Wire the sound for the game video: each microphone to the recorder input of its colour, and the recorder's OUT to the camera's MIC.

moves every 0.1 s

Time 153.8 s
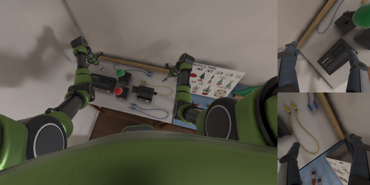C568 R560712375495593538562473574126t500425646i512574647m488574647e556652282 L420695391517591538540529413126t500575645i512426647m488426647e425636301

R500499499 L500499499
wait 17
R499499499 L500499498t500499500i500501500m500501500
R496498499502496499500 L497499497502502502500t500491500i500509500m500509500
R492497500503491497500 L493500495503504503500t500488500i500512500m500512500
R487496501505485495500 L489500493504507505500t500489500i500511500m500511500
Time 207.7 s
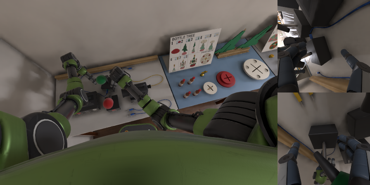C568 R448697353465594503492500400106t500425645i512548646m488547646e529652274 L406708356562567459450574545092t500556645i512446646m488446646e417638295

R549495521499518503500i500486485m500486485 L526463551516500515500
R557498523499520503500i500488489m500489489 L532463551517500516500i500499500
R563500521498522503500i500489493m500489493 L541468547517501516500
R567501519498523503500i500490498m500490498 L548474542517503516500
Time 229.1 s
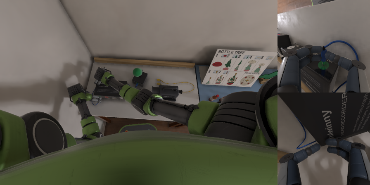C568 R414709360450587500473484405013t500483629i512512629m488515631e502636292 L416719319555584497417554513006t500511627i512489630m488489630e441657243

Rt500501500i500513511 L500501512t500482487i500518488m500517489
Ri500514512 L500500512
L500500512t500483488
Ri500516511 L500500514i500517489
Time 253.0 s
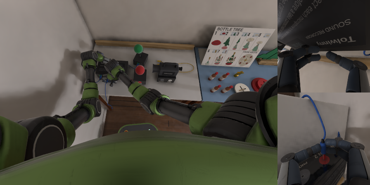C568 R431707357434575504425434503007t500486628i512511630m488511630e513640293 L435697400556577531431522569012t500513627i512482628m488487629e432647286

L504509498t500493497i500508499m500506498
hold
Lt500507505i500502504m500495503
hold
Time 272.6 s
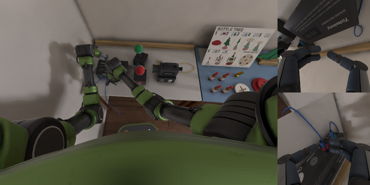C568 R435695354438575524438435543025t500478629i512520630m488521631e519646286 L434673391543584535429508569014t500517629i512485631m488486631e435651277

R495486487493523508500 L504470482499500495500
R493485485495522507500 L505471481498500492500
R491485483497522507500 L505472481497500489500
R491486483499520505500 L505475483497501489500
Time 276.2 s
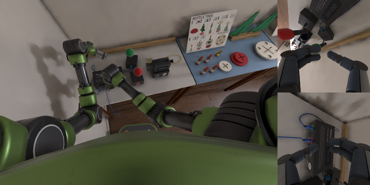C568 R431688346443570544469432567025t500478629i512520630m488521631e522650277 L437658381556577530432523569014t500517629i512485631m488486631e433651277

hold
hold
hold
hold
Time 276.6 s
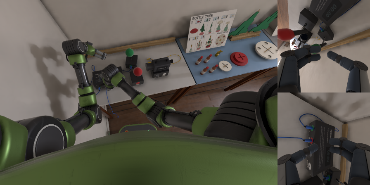C568 R431688346443570544469433567025t500478629i512520630m488521631e522649278 L437658381557577530432523569014t500517629i512485631m488486631e434651277

hold
hold
hold
hold
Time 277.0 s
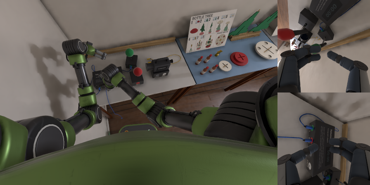C568 R431688346443570544469432567025t500478629i512520630m488521631e522649277 L437658381556577531432523569014t500517629i512485631m488486631e433651277

hold
hold
hold
hold
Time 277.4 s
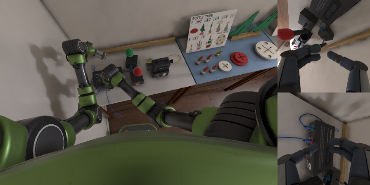C568 R431688346443570544469433567025t500478629i512520630m488521631e522649277 L437658381557577531432523569014t500517629i512485631m488486631e433651277

hold
hold
hold
hold
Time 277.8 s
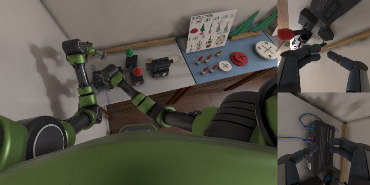C568 R431688346443570544469432567025t500478629i512520630m488521631e522649278 L437658381556577531432523569014t500517629i512485631m488486631e433651277

hold
hold
hold
hold
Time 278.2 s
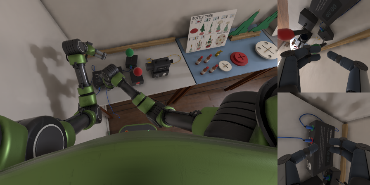C568 R431688346443570544469432567025t500478629i512520630m488521631e522649278 L437658381556577531432523569014t500517629i512485631m488486631e433651277

hold
hold
hold
hold
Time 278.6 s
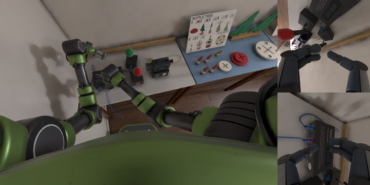C568 R431688346443570544469432567025t500478629i512520630m488521631e522649278 L437658381556577531432523569014t500517629i512485631m488486631e433651277

hold
hold
hold
hold
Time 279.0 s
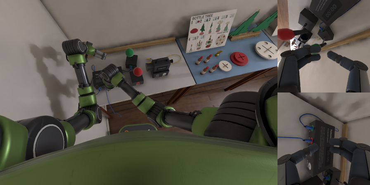C568 R431688346443570544469432567025t500478629i512520630m488521631e522649278 L437658381556577531432523569014t500517629i512485631m488486631e433651277

hold
hold
hold
hold
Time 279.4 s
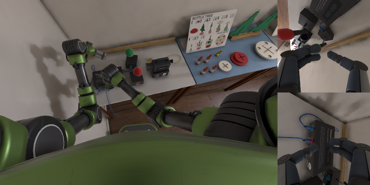C568 R431688346443570544469432567025t500478629i512520630m488521631e522649278 L437658381556577531432523569014t500517629i512485631m488486631e433651277

hold
hold
hold
hold
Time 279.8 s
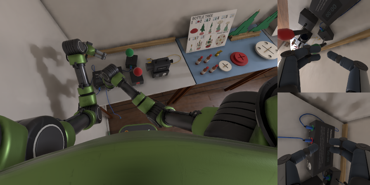C568 R431688346443570544469432567025t500478629i512520630m488521631e522649278 L437658381556577531432523569014t500517629i512485631m488486631e433651277

hold
hold
hold
hold
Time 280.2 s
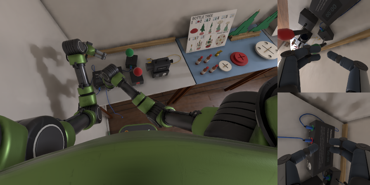C568 R431688346443570544469432567025t500478629i512520630m488521631e522649278 L437658381556577531432523569014t500517629i512485631m488486631e433651277

hold
hold
hold
hold
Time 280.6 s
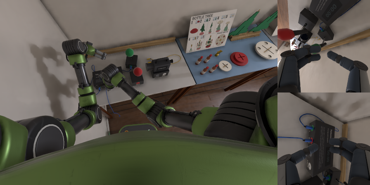C568 R431688346443570544469432567025t500478629i512520630m488521631e522649278 L437658381556577531432523569014t500517629i512485631m488486631e433651277

hold
hold
hold
hold
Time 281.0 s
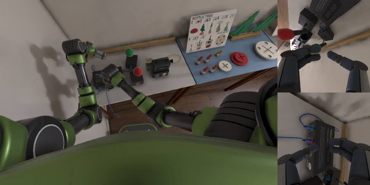C568 R431688346443570544469432567025t500478629i512520630m488521631e522649278 L437658381556577531432523569014t500517629i512485631m488486631e433651277

hold
hold
hold
hold
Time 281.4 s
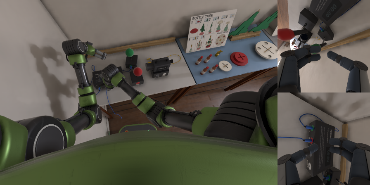C568 R431688346443570544469432567025t500478629i512520630m488521631e522649278 L437658381556577531432523569014t500517629i512485631m488486631e433651277

hold
hold
hold
hold
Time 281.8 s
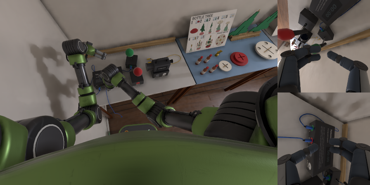C568 R431688346443570544469432567025t500478629i512520630m488521631e522649278 L437658381556577531432523569014t500517629i512485631m488486631e433651277

hold
hold
hold
hold
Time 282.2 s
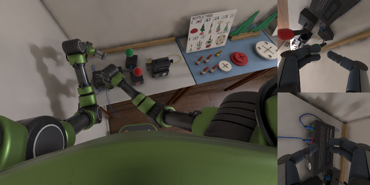C568 R431688346443570544469432567025t500478629i512520630m488521631e522649278 L437658381556577531432523569014t500517629i512485631m488486631e433651277

hold
hold
hold
hold
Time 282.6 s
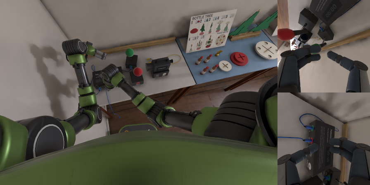C568 R431688346443570544469432567025t500478629i512520630m488521631e522649278 L437658381556577531432523569014t500517629i512485631m488486631e433651277

hold
hold
hold
hold
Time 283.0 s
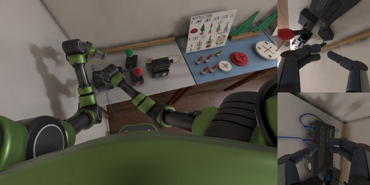C568 R431688346443570544469432567025t500478629i512520630m488521631e522649278 L437658381556577531432523569014t500517629i512485631m488486631e433651277

hold
hold
hold
hold
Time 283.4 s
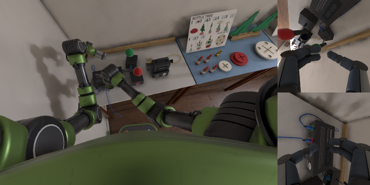C568 R431688346443570544469432567025t500478629i512520630m488521631e522649278 L437658381556577531432523569014t500517629i512485631m488486631e433651277

hold
hold
hold
hold
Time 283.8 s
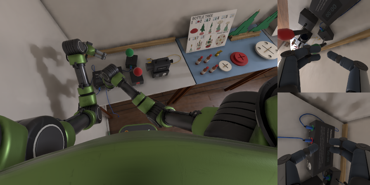C568 R431688346443570544469432567025t500478629i512520630m488521631e522649278 L437658381556577531432523569014t500517629i512485631m488486631e433651277

hold
hold
hold
hold
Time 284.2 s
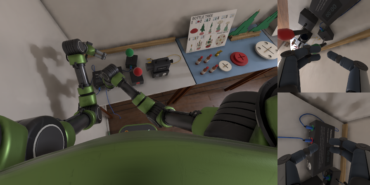C568 R431688346443570544469432567025t500478629i512520630m488521631e522649278 L437658381556577531432523569014t500517629i512485631m488486631e433651277

R503502498498503502500t500498500i500502500m500502500
R504504497495507504500t500495500i500505500m500505500
R507507495491512507500i500505500
R508508494489515508500
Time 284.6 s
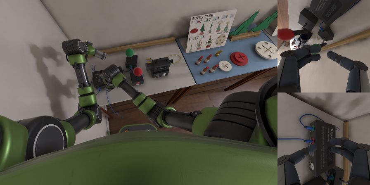C568 R431689345444570544476435572033t500474629i512524630m488525631e523650277 L437658381556577531432523569014t500517629i512485631m488486631e433651277

R508510493487517509500
R508511493487518509500
R507511492486519508500
R507511492486519507500
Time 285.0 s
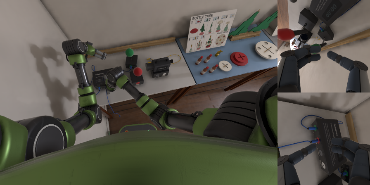C568 R434693343446571545497445583035t500473629i512526630m488526631e527652275 L437658381556577531432523569014t500517629i512485631m488486631e433651277

R506510492486519506500
R505510493486519506500
R505511492485519505500
R504510493485519504500
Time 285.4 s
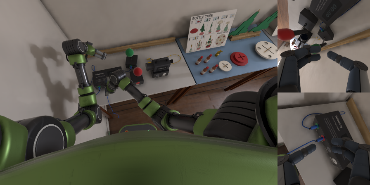C568 R435696341451575545520460589035t500473629i512526630m488526631e529653273 L437658381556577531432523569014t500517629i512485631m488486631e433651277

R503510493485519503500
R502510493485519502500
R502510492485519502500
R501510492485519501500
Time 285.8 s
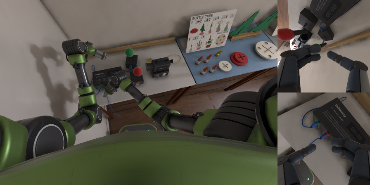C568 R436700339457580542538474589035t500473629i512526630m488526631e530653273 L437658381556577531432523569014t500517629i512485631m488486631e433651277

R501510492484519501500
R500510493484519500500
R500510493484519499500
R499509493485518499500
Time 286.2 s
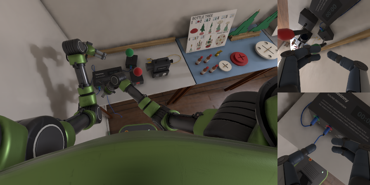C568 R436704337467588534559491581035t500473629i512526630m488526631e529652273 L437658381556577531432523569014t500517629i512485631m488486631e433651277

R498510493485518498500
R498510492485518497500
R496510492485519496500
R495510492485519494500
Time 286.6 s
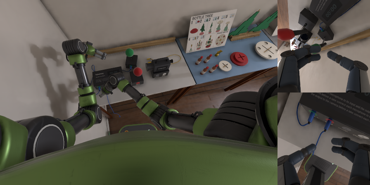C568 R436707335474593526572501569035t500473629i512526630m488526631e527652275 L437658381556577531432523569014t500517629i512485631m488486631e433651277

R493510492485518493500
R493511492486518491500
R492510492488517491500
R491511491489516490500
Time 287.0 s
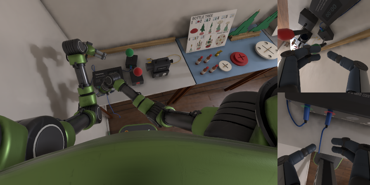C568 R433711332488599512587504550035t500473629i512526630m488526631e521649278 L437658381556577531432523569014t500517629i512485631m488486631e433651277

R492513492492513492500
R494515494494510494500
R498518496497506496500
R499518497
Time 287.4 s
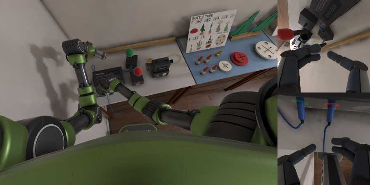C568 R431716330498600505592500538035t500473629i512526630m488526631e516646281 L437658381556577531432523569014t500517629i512485631m488486631e433651277

R501519498
R501519499
R501520499
R501519499
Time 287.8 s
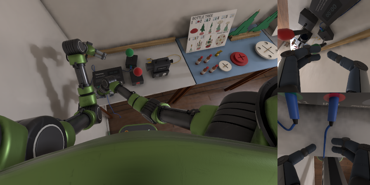C568 R431722330499600505593500538035t500473629i512526630m488526631e514645282 L437658381556577531432523569014t500517629i512485631m488486631e433651277

R501514499
hold
hold
hold
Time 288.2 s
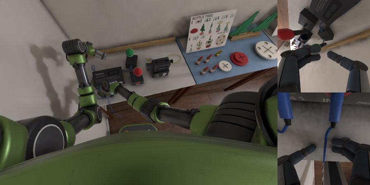C568 R431726330498600505593500538035t500473629i512526630m488526631e513645282 L437658381556577531432523569014t500517629i512485631m488486631e433651277

hold
Rt500505500i500495500m500495500
hold
Rt500505500i500495500m500495500
Rt500505500i500495500m500495500
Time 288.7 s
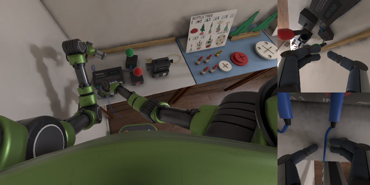C568 R431727330498600505593500538025t500479629i512521630m488521631e514645282 L437658381556577531432523569014t500517629i512485631m488486631e433651277

Rt500505500i500495500m500495500
Rt500505500i500495500m500495500
Rt500504500i500495500m500495500
Rt500504500i500495500m500495500
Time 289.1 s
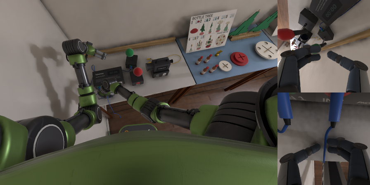C568 R431727329498600505593500538013t500484629i512515630m488515631e514645282 L437658381556577531432523569014t500517629i512485631m488486631e433651277

Rt500504500i500495500m500495500
Rt500504500i500495500m500495500
Rt500504500i500495500m500495500
Rt500504500i500495500m500495500
